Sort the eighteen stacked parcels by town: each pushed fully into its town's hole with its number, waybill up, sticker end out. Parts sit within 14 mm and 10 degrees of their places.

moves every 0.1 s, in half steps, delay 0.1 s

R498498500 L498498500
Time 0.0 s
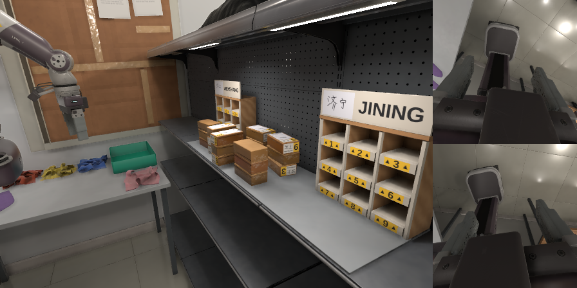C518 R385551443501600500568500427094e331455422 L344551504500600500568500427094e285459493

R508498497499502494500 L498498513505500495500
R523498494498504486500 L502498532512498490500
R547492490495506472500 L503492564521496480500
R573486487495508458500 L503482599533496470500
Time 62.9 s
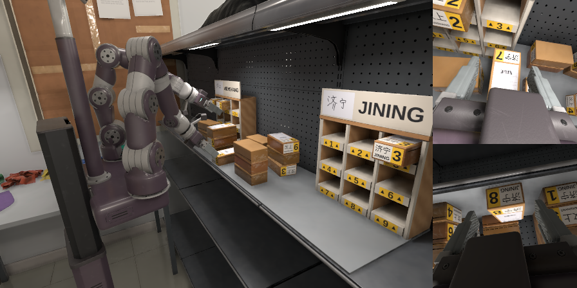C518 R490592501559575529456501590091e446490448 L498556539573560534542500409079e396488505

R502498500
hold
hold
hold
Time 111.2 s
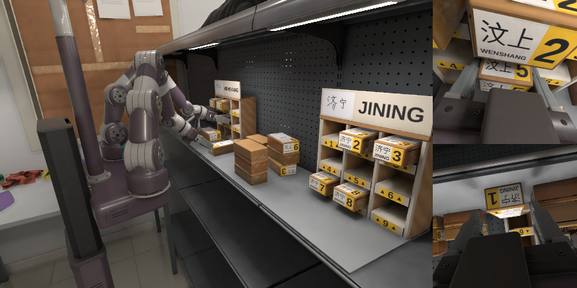C518 R484593530566567534454501589078e443499469 L509575575583541538542500409073e422501527

hold
hold
L500498498
L500498498500500500518
hold
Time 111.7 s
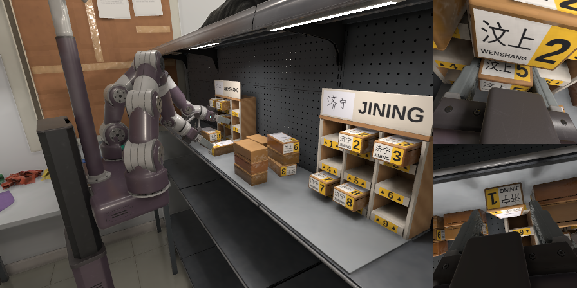C518 R484593530566567534454501589078e443499469 L509575575583541538542500409090e422501527

hold
hold
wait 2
R505508503502500500505
R512518508
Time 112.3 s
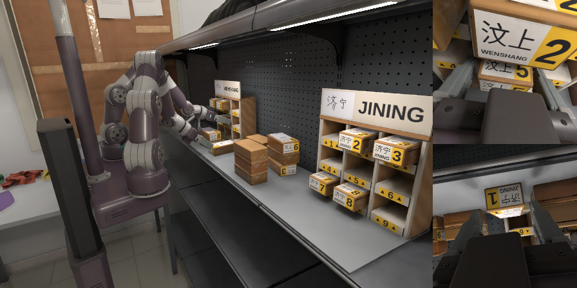C518 R485593531566567534454500589078e443499470 L509575575583541538542500409091e422501527

R522526510
R529530513
R531530513
R526526512
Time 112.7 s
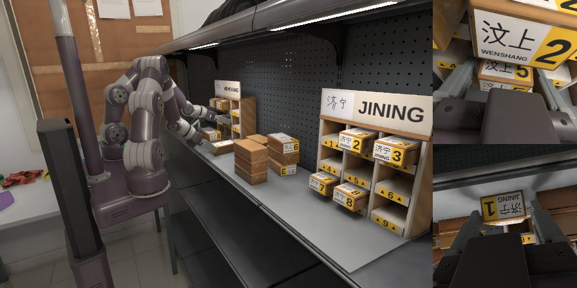C518 R491600534566567534454500589083e447504476 L509575575583541538542500409091e422501527

R519518507
R513512504
hold
hold
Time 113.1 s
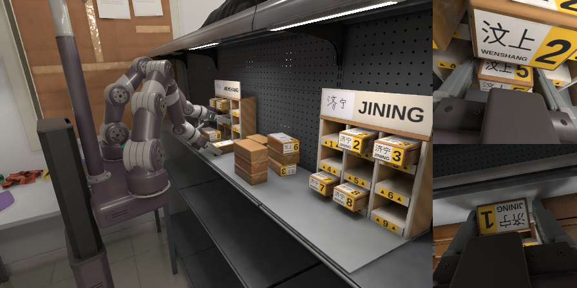C518 R494603536566567534454500589083e449507478 L509575575583541538542500409091e421501527

R500498498
hold
R500498498500500500487
hold
hold
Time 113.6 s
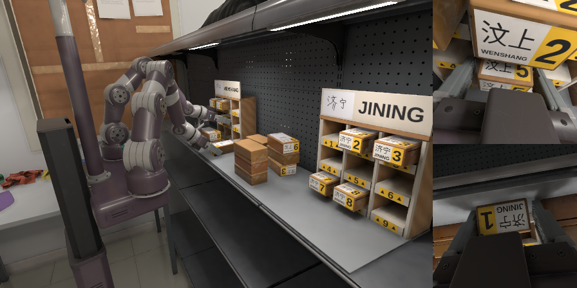C518 R494603536566567534454500589073e449507478 L509575575583541538542500409091e422501527

hold
R500498498500500500496
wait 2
R498476498 L480498487
R499456494 L455498477
R502450467501502504500 L438498470500500500500
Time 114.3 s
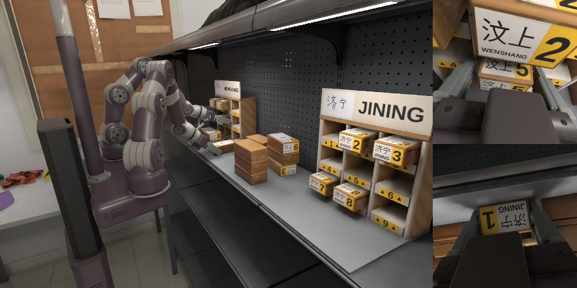C518 R494600536566567534454500589073e449504476 L506576574583541538542500409091e419499525

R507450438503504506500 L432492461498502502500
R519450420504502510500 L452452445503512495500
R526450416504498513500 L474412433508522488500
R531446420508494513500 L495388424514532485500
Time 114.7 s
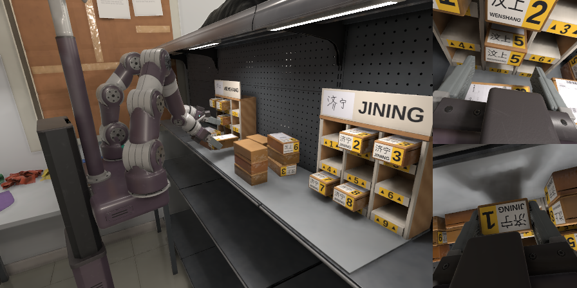C518 R497590524562570535454496589073e450494459 L495569565586538534537500407091e406493517

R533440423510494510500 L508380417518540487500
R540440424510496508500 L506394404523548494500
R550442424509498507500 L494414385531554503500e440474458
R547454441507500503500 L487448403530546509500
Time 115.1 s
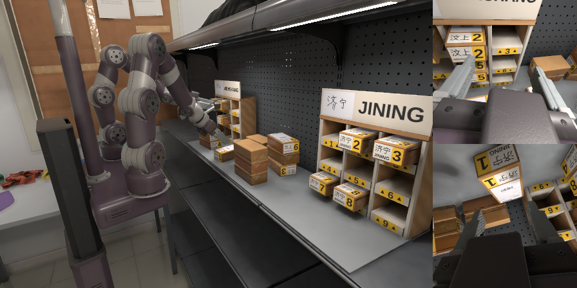C518 R505577507555572543451485586069e448486438 L495546546595529511508513401091e393487507

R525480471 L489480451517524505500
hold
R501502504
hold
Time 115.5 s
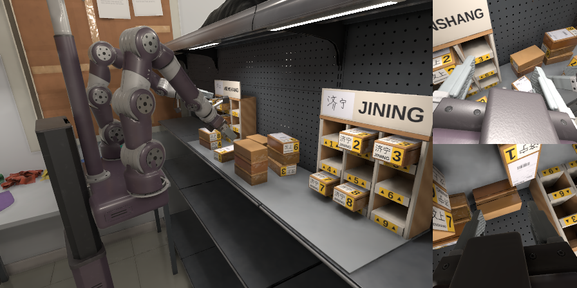C518 R510573502554571545451483586069e448485435 L493542536595531500492524403091e390486505

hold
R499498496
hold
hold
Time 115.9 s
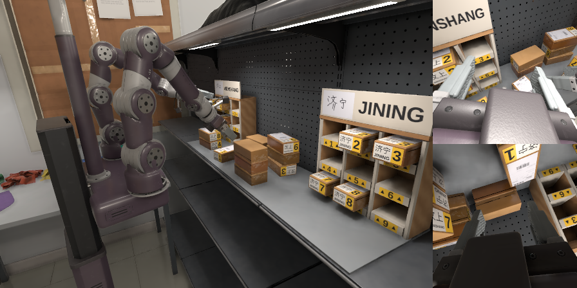C518 R510573502554571544451484586069e448485435 L493542537595531500492523403091e390486505

R490504502497500496522
R477512506495500493500
R452526514492496491500
R431540522489490494500
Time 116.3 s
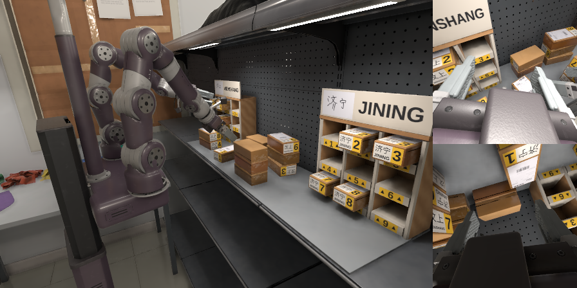C518 R507575503557570543451487586091e447486437 L494542537595531500492523403091e390486505

R425554525485488496500
R437564523484490499500
R468558514486494502500
R495544505490498502500
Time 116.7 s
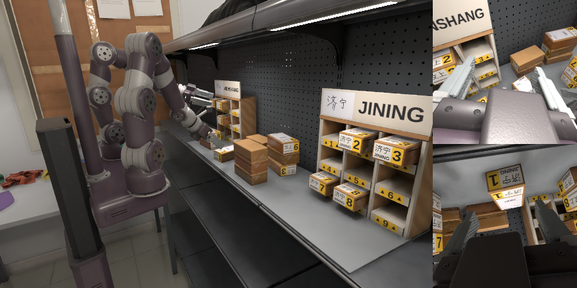C518 R493588508556573539445498583091e448489448 L493542537595531500492523403091e390486505

R504522499
hold
R500500498500500502500
hold
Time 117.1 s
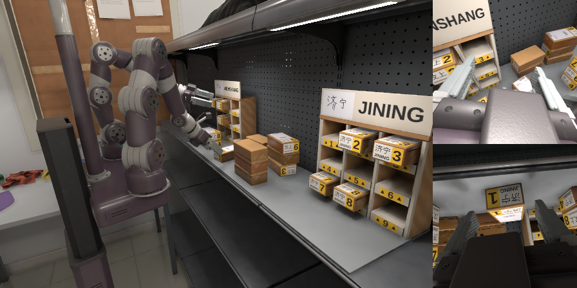C518 R493592508555575537444500583091e449491451 L494542537595531500492523403091e390486505

R500498498
R500500500e496508490 Le493512495
R505508505
R512518508502500500500
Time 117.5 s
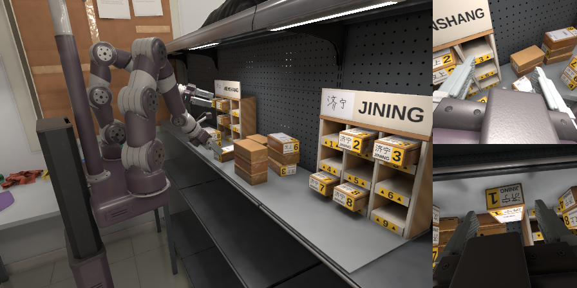C518 R493593509555575536444500583091e449492451 L493542537595531500492523403091e389487505

R519526513
R523534516
R523532516
R522530512
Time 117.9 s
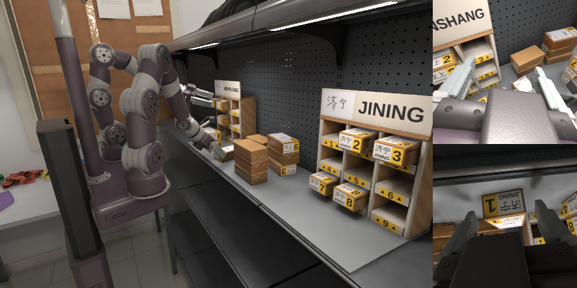C518 R498599512555575537445500583091e453497458 L493542537595531500492523403091e389487505

R516522509
R511514504
R504506501
R500500500
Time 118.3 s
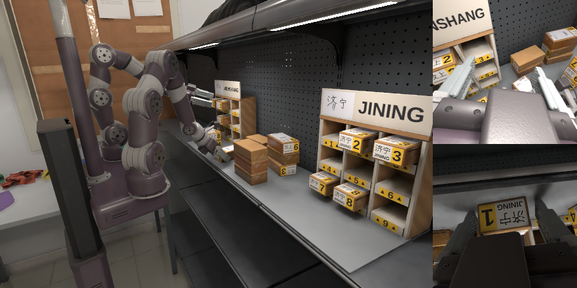C518 R501604514555575537445500583091e456500461 L494542537595531500492523403091e389487505

hold
hold
R498498498500500500478
hold
hold
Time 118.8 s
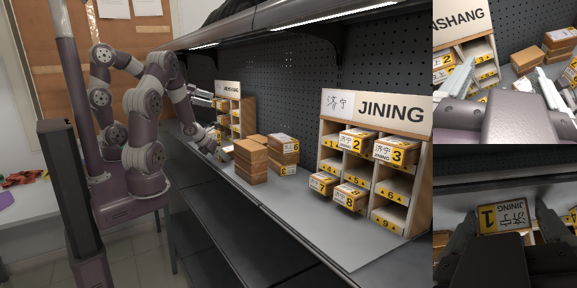C518 R501604514555575537444500583074e456500461 L493542537595531500492523403091e389487505

hold
hold
hold
R500478500
R498454498
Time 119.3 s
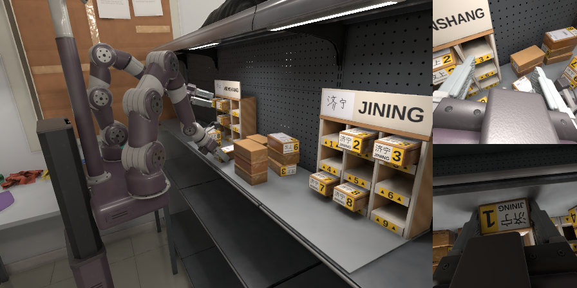C518 R501602514555575537444500583073e455499460 L494542537595531500492523403091e389487505

R485438486507498505500
R479428473514496508500
R511414459514496502500
R550404451513500494500
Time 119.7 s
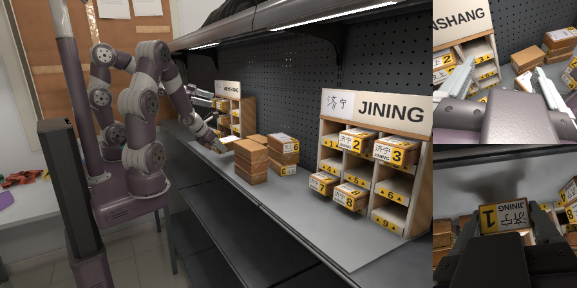C518 R500587509551574544442492581073e450491445 L493542537595531499492523403091e389487505

R574406445510502490500
R581412441508504488500
R585422430504506487500
R586432420500508488500
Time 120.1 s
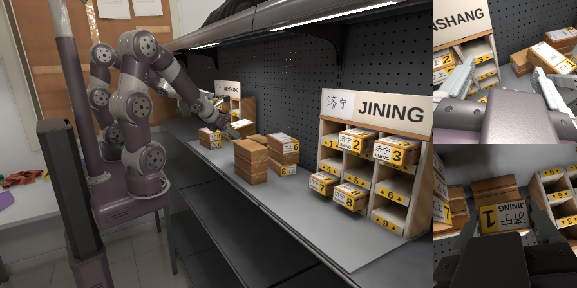C518 R517568497557567547443491582073e445487430 L494542537595531499492523403091e389487505

R579446407499512492500
R571460394497514496500
R556474381496516501500
R543486373497518505500
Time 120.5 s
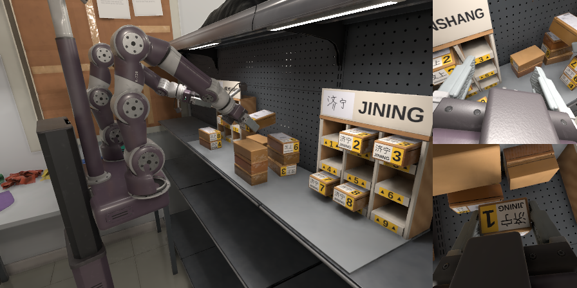C518 R532559475562567541450493586073e442486426 L494542537595531499492523403091e389487505

R536492368497520509500
R532494367499520508500
R532494367499520506500
R534490370499518504500
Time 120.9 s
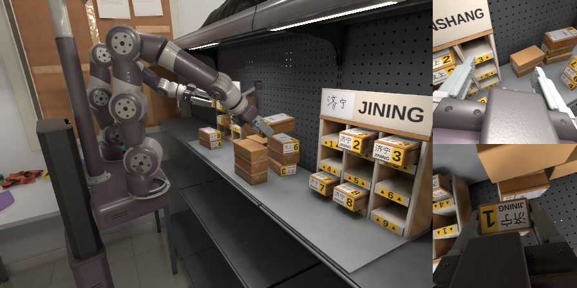C518 R540557447563570533462490592073e441486425 L493542536595531499492523403091e389487505

R538486370498514502500
R541484373496508501500
R537488376490498502500
R533496385484490503500
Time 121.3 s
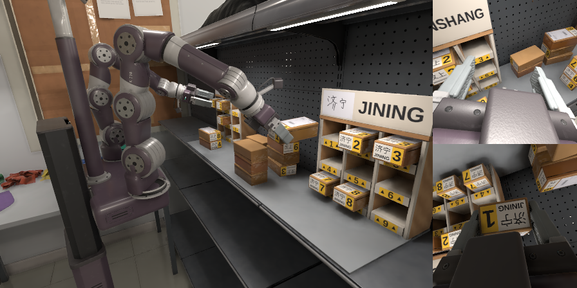C518 R548554420563573529466492594073e451486422 L494542536595531499492523403091e389487505

R532500425486488502500
R533500468488488500500
R521500492
hold
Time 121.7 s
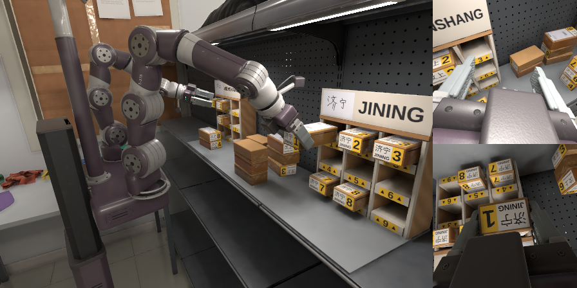C518 R555555410559576527458500591073e459488418 L494542536595532500492524403091e389487505

R496496501500500498500
hold
hold
hold
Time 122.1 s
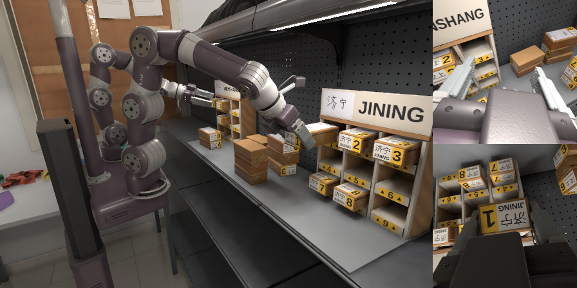C518 R554555410560575527458500591073e459488418 L494542536595531500492524403091e389487505

hold
R498496502
R497496505
hold
hold
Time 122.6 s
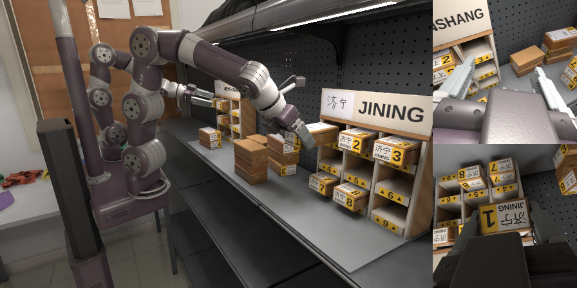C518 R554555410560575527458500591073e459488418 L494542536595532500492523403091e389487505

hold
R507498503500498498500
R517498507
R526498510500498498500
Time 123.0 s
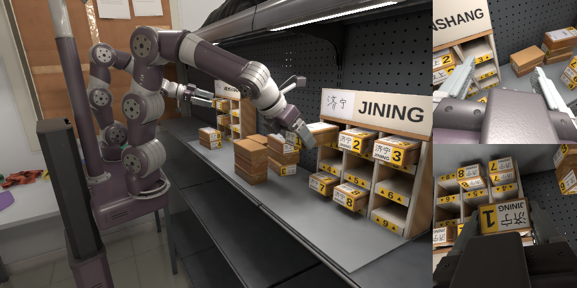C518 R556555411560575528458500591073e461488418 L494542536595531500492524403091e389487505

R531498515
R538496520
R545496523
R549496524
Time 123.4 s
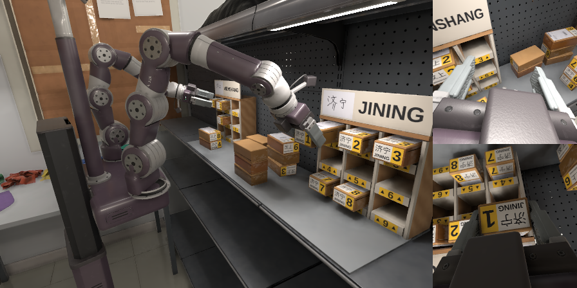C518 R565555415560575528457501590073e467491417 L494542536595531500492524403091e389487505

R551496524500500498500
R547498522
R538502520
R525502514
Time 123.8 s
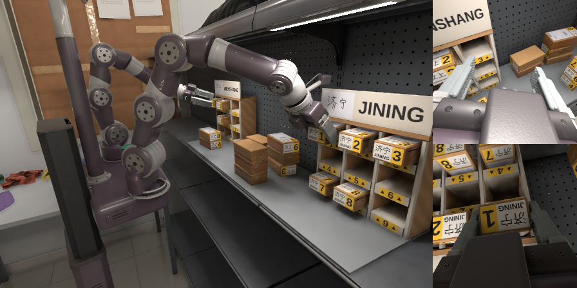C518 R576556419560575528457501590073e476494418 L494542536595532500492523403091e389487505

R514498508
R505496505
R498496502
hold
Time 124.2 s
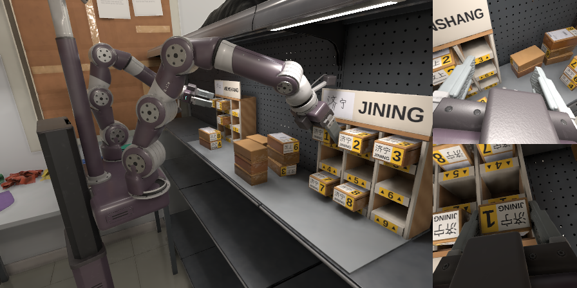C518 R578556421560575528457501590073e478495418 L494542536595532500492523403091e389487505

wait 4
R496496499
hold
R496496501
hold
R496496501500500500510
R496496501500500500504
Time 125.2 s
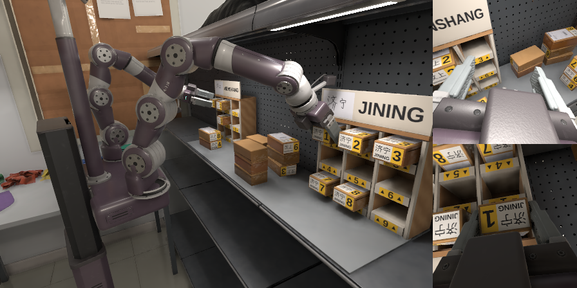C518 R578556420560575528457501590076e477495418 L494542536595532500492523403091e389487505

hold
hold
hold
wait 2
R476498492
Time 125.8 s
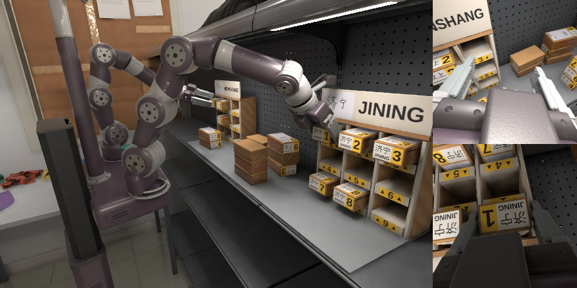C518 R578556420560575528457501590077e477495418 L494542536595532500492523403091e389487505

R453496484
R437494476
R433484479502500498500
R448454515502488489500
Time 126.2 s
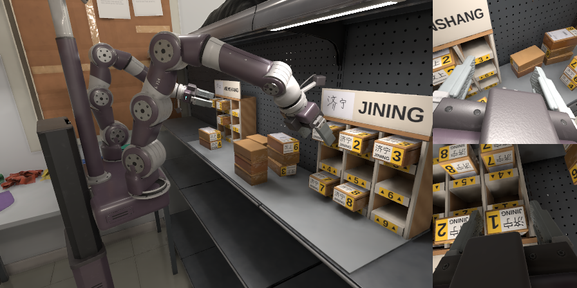C518 R567554416561574528457501590077e468491418 L494542536595532500492523403091e389487505

R468426562503472481500
R484434604501454484500
R488460628500442490500
R484504633496434503500
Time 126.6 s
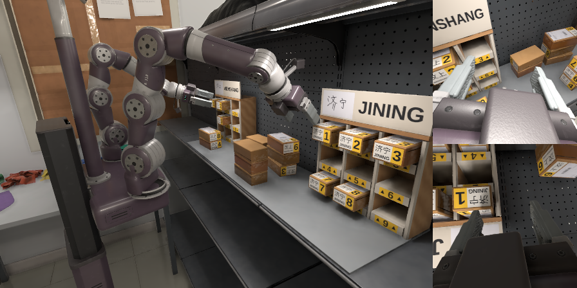C518 R562543435557568546433506574077e462489421 L493542536595531500492523403091e389487505

R478540630494430511500
R478560620493430516500
R482566609491432516500
R487564602492434514500
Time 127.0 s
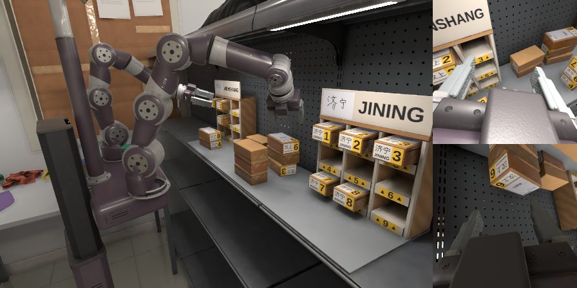C518 R558554461522576562405502532077e478495425 L494542536595531500492524403091e389487505

R490558595494436511500
R496548584493438505500
R506538568492442499500
R511524543491458493500
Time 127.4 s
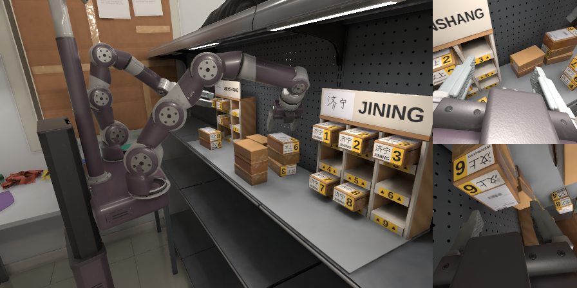C518 R558565478490580559401498487077e496508434 L494542537595532500492523403091e389487505

R512510520493476493500
R505502505497490494500
hold
hold
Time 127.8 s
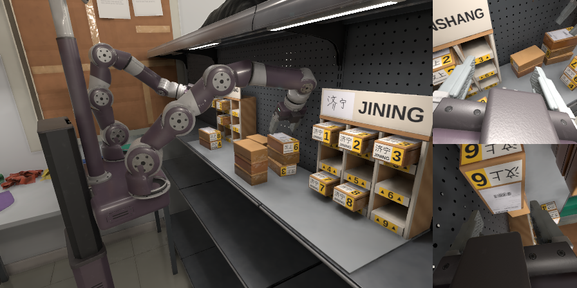C518 R560567481487583555403501476077e500513436 L494542536595531500492523403091e389487504

R498498500500500500500
hold
hold
R495510507500500500514
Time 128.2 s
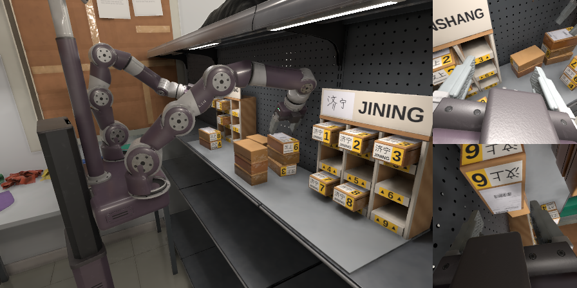C518 R560567481487583554403500476077e500513436 L494542537595532500492523403091e389487505

R492524512
R489536520
R489542528
R489542530
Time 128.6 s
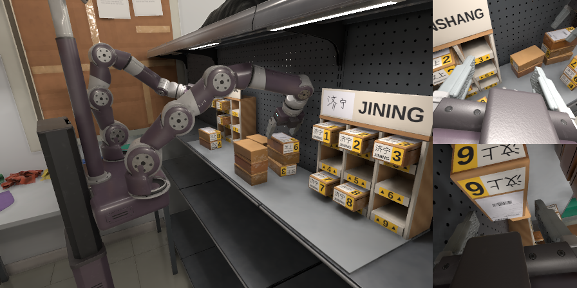C518 R559574485487583555403500476091e500514439 L494542536595532500492523403091e389487505

R490538526
R493528519
R494518511500500500500
R495508505
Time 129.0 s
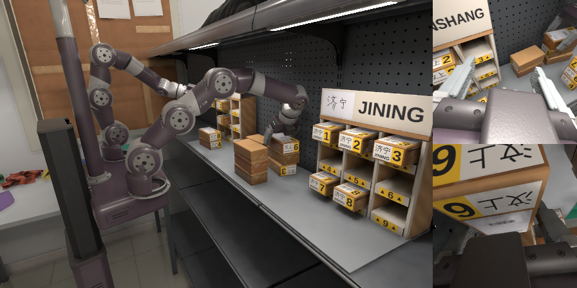C518 R557581490486583554403500476091e501516441 L494542537595532500492523403091e389487505

hold
hold
hold
R498498500500500500479
hold
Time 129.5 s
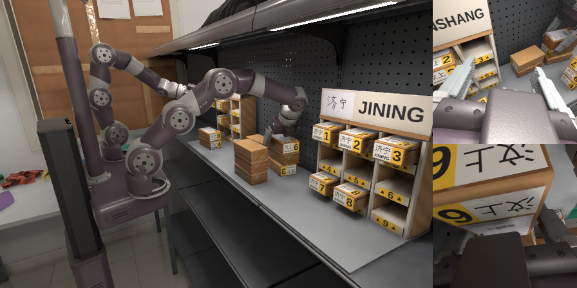C518 R557582490486583554403500476083e501516441 L494542536595532500492523403091e389487505

hold
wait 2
R498498498500500498496
hold
hold
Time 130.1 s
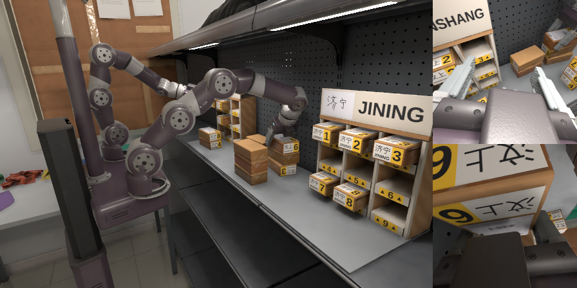C518 R557582490487583554403500476073e501516441 L494542537595532500492523403091e389487505

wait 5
R498478500 L481498495511504506500
R494454503500500500500 L461498486525510514500
R478438514506506499500 L448486458537524516500
R462434529513514496500 L445476428547536514500
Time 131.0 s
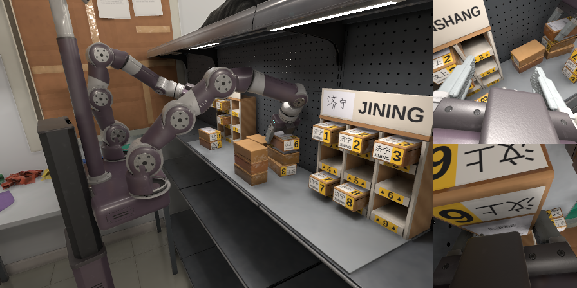C518 R557576491487583555403500476073e498512441 L489542534593538499485534407091e382487500

R471430556525530492500 L454482409547544514500
R489428577535548492500 L471494404539546514500
R497432576538558499500 L490500420528538509500
R496436562540564507500 L502498441519530505500
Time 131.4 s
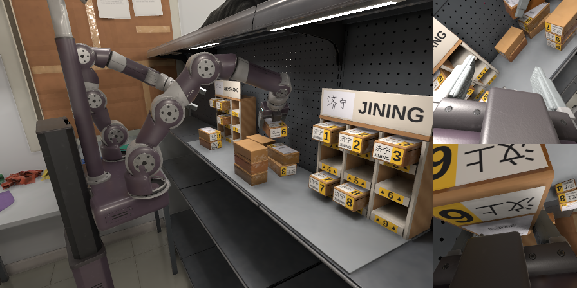C518 R552561503508569572400507504073e484500441 L481539515586549485455557431091e372487496

R497438541541568513500 L502496467509516503500
R496440525542570517500 L500496486502506502500
R487448508539572524500
R479460496538572530500 L496498499
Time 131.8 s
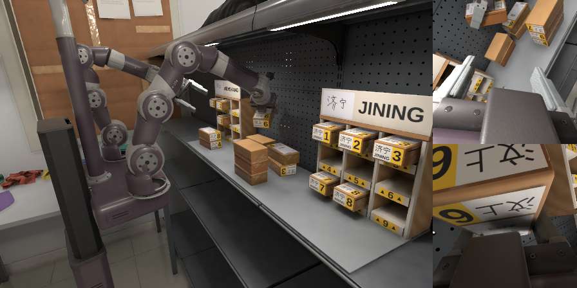C518 R552549512540549578415488551073e469493439 L482539510583552480448561440091e372487497

R467474485535570537500e429474488
R458486479534570543500e432478485
R451500476530562544500e442486484
R445510475524554543500e446502479 Le502502500
